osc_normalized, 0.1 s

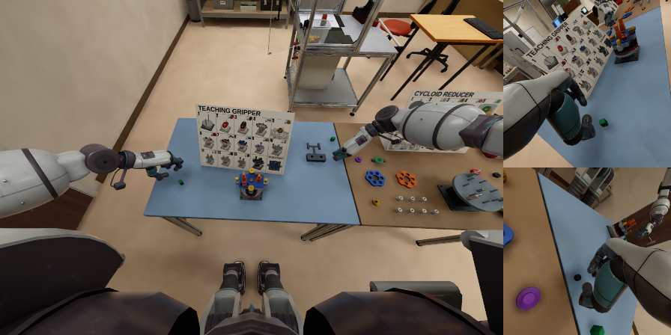R 589 -445 30, 26 21 -94, -61 79 1, 13, tips 24 34 133, 26 82 135, 9 54 93. L 443 345 106, 5 -6 -100, -62 78 -8, 12, tips 24 -35 133, 26 -81 135, 9 -54 93. Base. Head 0 60. Camera 100 0 747, 50 0 -87, 0 -100 0

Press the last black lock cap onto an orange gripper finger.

[-0.018, -0.006, -0.038, 0.000, 0.000, 0.000, 0.78, 0.000, 0.000, 0.000, 0.000, 0.000, 0.000, 0.000, 0.000, 0.000, 0.000, 0.000, 0.000, 0.000, 0.000, 0.000, 0.80, 0.000, 0.000, 0.000, 0.000, 0.000, 0.000, 0.000, 0.000, 0.000, 0.000, 0.000, 0.000, 0.000, 0.000]
